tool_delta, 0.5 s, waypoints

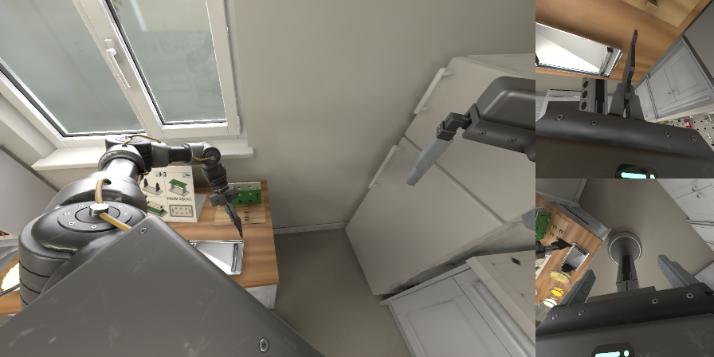R 254 173 142, 0 100 0, 83 0 -57, 110. L -150 662 423, 33 82 -47, 94 -24 25, 6. Base. Head 34 46. Camera 837, 0 72 70, 100 0 0

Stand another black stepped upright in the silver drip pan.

R500500500500500500500 L424469572533518513494 B500500500 E500500
